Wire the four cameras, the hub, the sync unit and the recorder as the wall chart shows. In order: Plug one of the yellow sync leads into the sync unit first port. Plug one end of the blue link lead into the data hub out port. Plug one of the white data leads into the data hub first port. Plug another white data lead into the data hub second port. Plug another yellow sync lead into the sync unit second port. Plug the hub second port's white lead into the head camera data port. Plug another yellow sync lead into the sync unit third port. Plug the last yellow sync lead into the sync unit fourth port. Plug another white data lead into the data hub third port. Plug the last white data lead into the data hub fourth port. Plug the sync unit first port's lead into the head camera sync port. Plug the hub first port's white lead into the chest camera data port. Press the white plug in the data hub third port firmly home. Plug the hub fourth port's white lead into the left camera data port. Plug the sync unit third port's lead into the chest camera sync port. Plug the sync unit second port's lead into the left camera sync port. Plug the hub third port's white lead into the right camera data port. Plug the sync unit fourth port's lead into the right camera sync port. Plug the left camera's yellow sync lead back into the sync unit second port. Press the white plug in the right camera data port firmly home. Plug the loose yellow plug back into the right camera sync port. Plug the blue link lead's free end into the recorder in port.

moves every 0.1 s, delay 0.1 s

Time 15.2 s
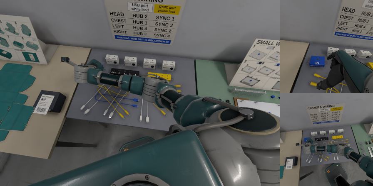C566 R426659359461590519545500589055t515499624i516594625m506544574r490540566l479539560e513612303 E482565

R499535498t500512487i500486483e493497500
R499533499t501511483i501489486e492494503
R499527500t501509487i501490493e491493503
R499517500t501511494i501490499e493494503
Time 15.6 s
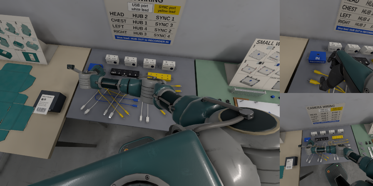C566 R426671359461590520545500589033t516513613i516578609m506544574r490540566l479539560e511611303 E482565

R499509499t500511498i501488500e495496503
R500503499t501512499i501495500
R500500499i501495500
Rt501505500
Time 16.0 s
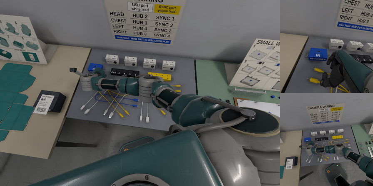C566 R426676359461590520545500589014t517525607i517566608m506544574r490540566l479539560e510609304 E482565

Rt499496500i500496499l500500499
Rt500500498i501492496m500500498r500501498l500500498
Rt500501500i499500500m500500501r500501500l500500499
Rt500503499i500498499m501500500
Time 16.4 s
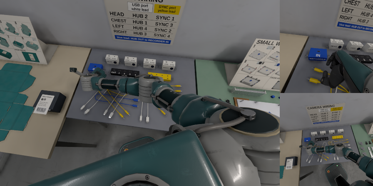C566 R426676359461590520545500589010t517527606i518561607m506544574r490540566l479539559e510609304 E482565

Rt501507498i501496499m500500498r500500498l500501498
R499500499t500500501i499502501m500500501r500500501l500500501
R497503500497499501500i499504502m500500501r500500501
R494507501494499503500m500500502e494493503
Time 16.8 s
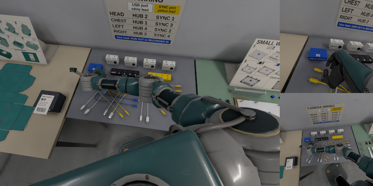C566 R426676359461590520545500589004t518532605i518560607m506543573r490540565l478539559e509609304 E482565

R490511503491499506500e490490505
R487514503489498507500e485488504
R489515503491498505500e483490501
R493514502e484493497
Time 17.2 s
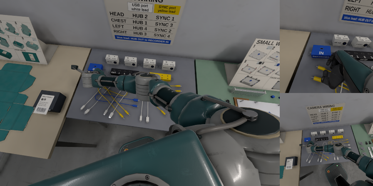C566 R421681360454588507543515589008t517530607i518563608m506543574r490541566l478539560e504605305 E482565

R497511500499500501500e487497495
R500509499
R501508499
R501505499
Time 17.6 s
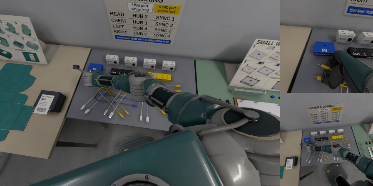C566 R420686361453588505542518589008t517530607i518563608m506543574r490541566l478539560e500605303 E482565

R501502499i500501500
hold
hold
Rt500505500i500496501
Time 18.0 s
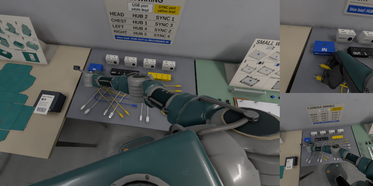C566 R420687361453588506543517589008t517530607i518562607m506543574r490541566l478539560e500605303 E482565

hold
R500502499i500496501
Rt500503499i501495500
Ri501495500
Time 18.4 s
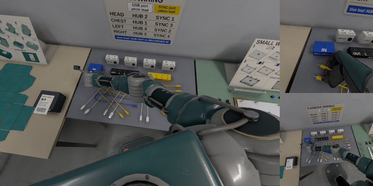C566 R420687361453588506543517589002t518535607i518559608m506543574r490541566l478539560e500604303 E482565

Rt500498499i500499499
Rt500501498i500498498m500500499r500500499l501500499
Rt501505497i501496497m500500497r500500497l501500497
Rt501507497i501494497
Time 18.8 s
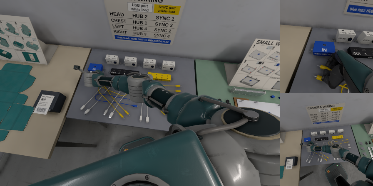C566 R420687361453588505542517589002t518534606i519557607m506543574r490541566l478539560e500604303 E482565

Rm500500497r500500497l501500497
Rt501507497i501493497m500500497r500500497l501501497
Rt500507497m500500497
Rm500500497r500500497l500500498
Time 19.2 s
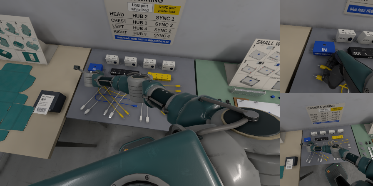C566 R420687361453588506542517589000t518535606i519557607m506544570r490540562l479540555e500605303 E482565

Rm500500497r500500497l500500498
hold
Rt501509496i501491496m500500497r500501497l500501498
R500500498t501514493i502487493r500501498
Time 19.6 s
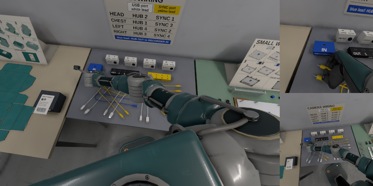C566 R420687361453588506543517589000t518535606i519557607m506544566r490540559l479540553e500604303 E482565

R500498497t502516491i503485491m500501498l500501499
R501493497t502517490i504484490m500501498r500501499l500501499
R501488498t502516491i503484490
R505483499500499499500t501511494i503489493m500501498r499501499l500501499e514496513
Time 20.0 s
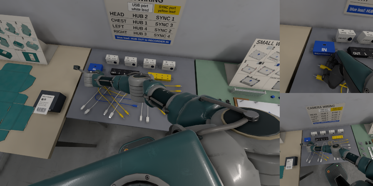C566 R420685360453588505542518589000t518535606i518556608m506544563r490542557l478541551e503605304 E482565

R508482498499497498500t501508496i502492495r499501499e517494516
R512482499499494496500i500491494
R515483500498491494500r500501499
R519485501498488491500i499492495
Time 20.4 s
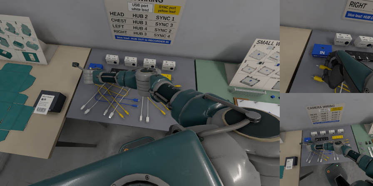C566 R424678360456590502538517591001t518535606i520556608m506545562r490542556l478542551e511602311 E482565

R521487501498485490500m500500501
R523489501498484489500
R524489501498484489500
R524488502499485489500
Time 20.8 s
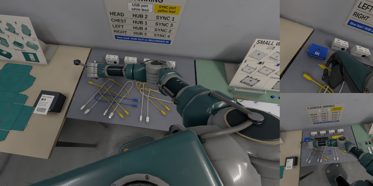C566 R434674360470595491521516596001t518535607i518556608m506545563r490543556l478542550e520599317 E482565

R524489502500485488500
R524490502501484488500e516485513
R523491501501484488500e516485512
R524492501501485489500e516487510
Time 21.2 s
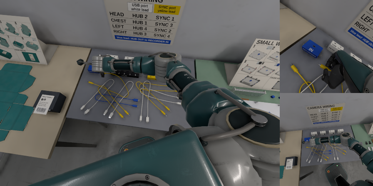C566 R444669362489599487502513599001t518535607i518556608m506545563r490543556l478542550e528593322 E482565

R524494501502485489500e515488508
R524494501503484489500
R523495501503484488500
R523495501504485488500
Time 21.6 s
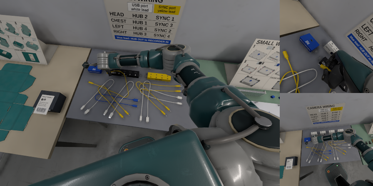C566 R454667362505599489484512598001t518535607i518556608m506545563r490543556l478542550e533590324 E482565

R524496501504485489500
R524496501505485489500
R524496501505485490500
R524496500506485490500
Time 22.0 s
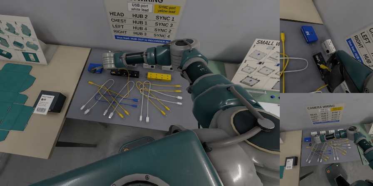C566 R466665364524597499463510592001t518535607i518556608m506545563r490543556l478542550e541585327 E482565

R524495501507485490500e517488504
R523496500507485490500e517487504
R523495501507485491500
R524496500508485491500
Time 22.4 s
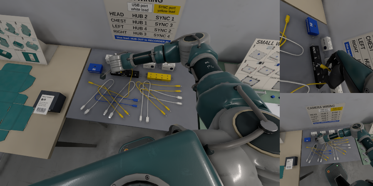C566 R476663365536592514445508583001t518535607i518556608m506545563r490543556l478542550e549580328 E482565

R524495501508485492500
R524496500509485492500
R524496501509485493500
R524497500510485493500e521491497
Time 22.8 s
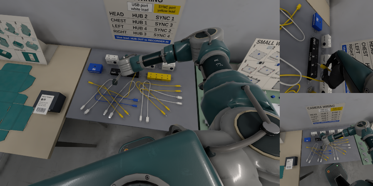C566 R486661366541585534429507570001t518535607i518556608m506545563r490543556l478542550e558577327 E482565

R525497501510486493500
R524498500510486494500
R525500500510485495500
R526501500511485495500
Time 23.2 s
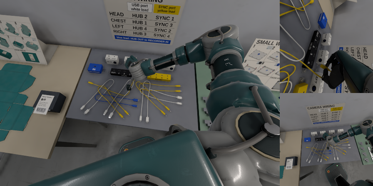C566 R496660368539575553416505555001t518535607i518556608m506545563r490543556l478542550e568574325 E482565

R526502501512485495500
R525502500512485496500e526498487
R525502500512485497500e526498486
R525503500512486498500e525499485
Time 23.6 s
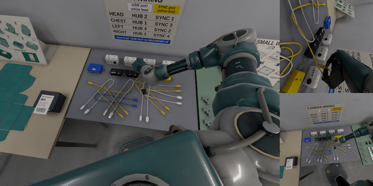C566 R507660369529563572407503536001t518535607i519556608m506545563r490543556l478542550e579573319 E482565

R524504501511486498500t500509495i502491495
R521506501510488498500
R516508500508491499500t500508496
R510509499505494500500
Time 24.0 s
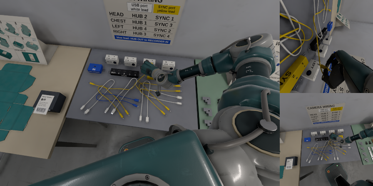C566 R515662370517551585402501519001t518535606i519556608m506545563r490543556l478542550e586575314 E482565

R506509499503496500500
R502508499
R500505499501499500500
hold
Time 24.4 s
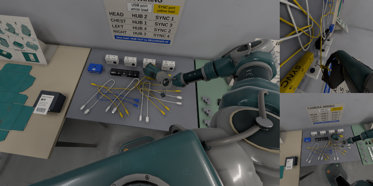C566 R518666370512548587401501514001t518535606i519556608m506545563r490543556l478542550e586577313 E482565

R500500499
hold
hold
hold
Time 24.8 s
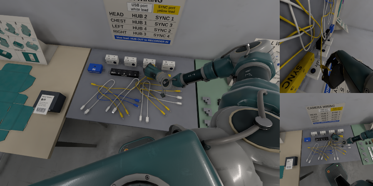C566 R518666370512547587401500513001t518535606i519556608m506545563r490543556l478542550e586577313 E482565

R500501498502500500500
R500503497505500500500
R500506496508500499500
R500508495509500499500
R500509495507500500500
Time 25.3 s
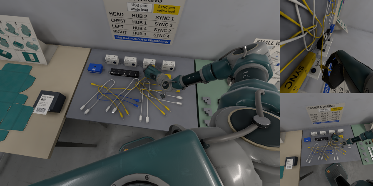C566 R518667370512542590401500513001t518535606i519556608m506545563r490543556l478542550e585580312 E482565

R500509497504500500500
R499508498
R499507498
R500506498
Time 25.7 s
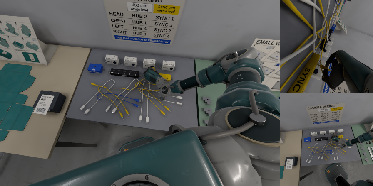C566 R518671369512536593401500513001t518535606i519556608m506545563r490543556l478542550e583584312 E482565

R500507497t501509495e495503502
R500507497t502511495i502489494
R500505498t502512493i502488492
R501504498t503514492i501486491
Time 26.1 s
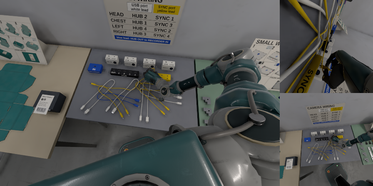C566 R518673369512535593401499513001t516535606i523557609m506545563r490543556l478542550e581585313 E482565

Rt503516491i498484489
Rt504517490i503483488
hold
hold
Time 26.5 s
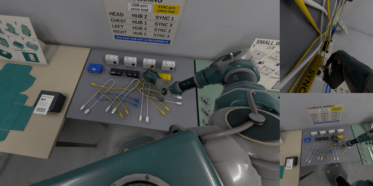C566 R518674369512536593401499513000t516536606i519557609m506545563r490543556l478542550e581586313 E482565

R500499498t504515492i503485490m500499501r500500501l500500501
R500498498t503508496i502493495m500499505r500500503l501498502
R500497498t502499499i500502498m500500506r500498508l501497505
R500496498t502496500i499505499m500499508r500498505l501498508
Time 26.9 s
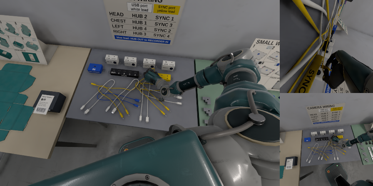C566 R518674369512536593401500513000t516536606i519557609m506544564r490543557l478542551e581585312 E482565

R500493499498500500500i499506500m500499507r500499503
R500491500496500501500t501496501i499505500r500500502
R500490501495500501500t500499501i500501500
R501491501495500500500r500500502
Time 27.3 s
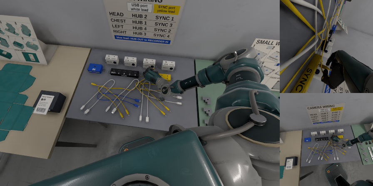C566 R518672369512539591401499513006t518532606i518563608m506543573r490541563l479539559e583583312 E482565

R500493500496500500500i500499500r500500502
hold
hold
Rt500502500i500497500r500499501
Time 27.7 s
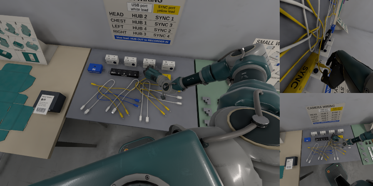C566 R519669369512544589401500514006t518532607i518562608m506543574r490541565l479539559e585580312 E482565

Rt499505500i500495500
hold
Rt500503500i501495500
Ri500495500
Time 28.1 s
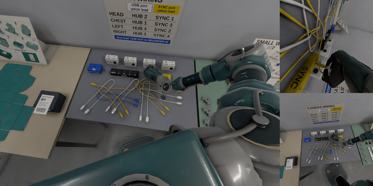C566 R519669369512544589401500514000t517536607i518557608m507543574r490540566l479540559e585580312 E482565

Rt500501500i500495500
Rt500502500i500499500
Rt500503500i500501500
Rt500501499i500497499
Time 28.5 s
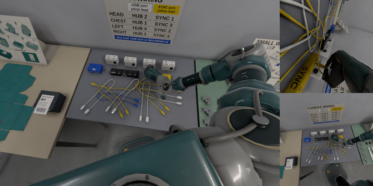C566 R519669369512544589401500514000t517538607i519555608m507543574r490540566l479540559e585580312 E482565

Rt501504497i502493497m500500498r500500498l500500499
Rt501506496i502491496m500500497r500500497l500500497
Rm500500497l501500497
Rt501507496i501491495m500500497r500500497
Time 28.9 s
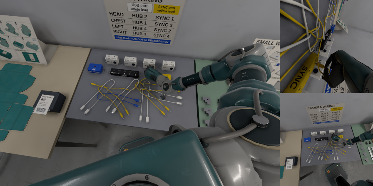C566 R519669369512543589401500514000t518538606i520554609m507543571r490540563l479540557e585580312 E482565

Rt501508495i501490494m500500497r500500497l501501498
R500501498t501509495m500500497l500500498
Rm500500497r500500497l500500498
R499501498t501509495m500500497l500500498
R499503498m500500497r500501497l500501498
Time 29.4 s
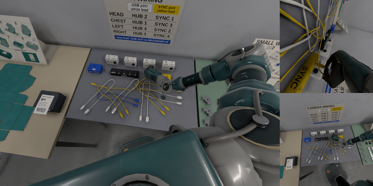C566 R519669369512543589401500514000t517538606i519553609m507543567r490540560l479540554e585580312 E482565

R500505498
R500507498m500501498r500501498l500501498
R500509497
R501510497
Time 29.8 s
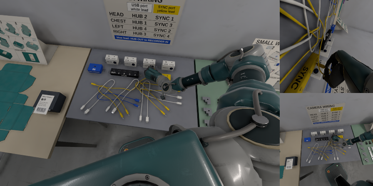C566 R519670370512543589401499514000t516538606i519554609m507544564r490541557l478541552e584581313 E482565

R501511497m500501499r499501499l500501499
R501510497
R501509496
Rr500502499
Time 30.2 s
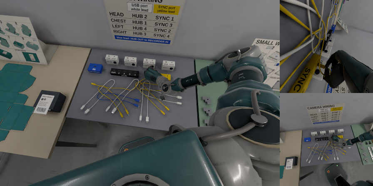C566 R519672370512543590401499514000t515539605i519554609m507545563r490542556l478542551e584582313 E482565

hold
hold
Rt503507496i502491494m500500501r500500501l500499501
R502508497t503501499i501499497m500500503r500500503l501498503
R502506497t502494501i499507499m500497507r500498507l501499505
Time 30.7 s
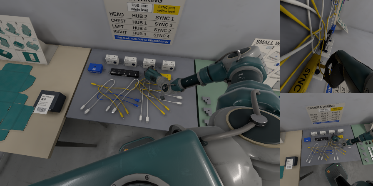C566 R519672370512543590401499514000t516539605i519554608m507545564r490543557l478541552e584582313 E482565

R501503496t502491503i499509500m500499509r500497508l501498505
R500499495t501491503i499509501r500498506l500499503
R499494495t500495500i499508501m499501505r500499503l500500502e502495501
R498487495t500499499i500503500r500500502l500500502
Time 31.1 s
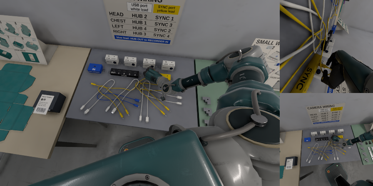C566 R519671368512544589401500513010t518530607i518565608m506544573r490540565l478540557e584581312 E482565

R498484491i500499500
R497483487499499500500
R495483485497497500500l500500501
R494486483494494501500
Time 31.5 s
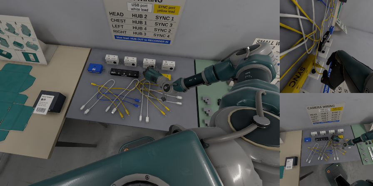C566 R518666365511545589401500513009t518530606i518564608m506544574r490540566l478539558e587578311 E482565

R492490482491492501500
R490493483488491500500
R489495484486489500500
R489496485485488500500e507482500
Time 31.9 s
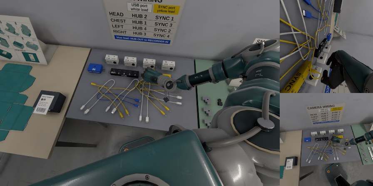C566 R514662357499559581400500499009t518530606i518564608m506544574r490540566l478540559e593571310 E482565

R489496485485488499500
R489497485485488498500
R489499484485488497500
R489500484485488497500
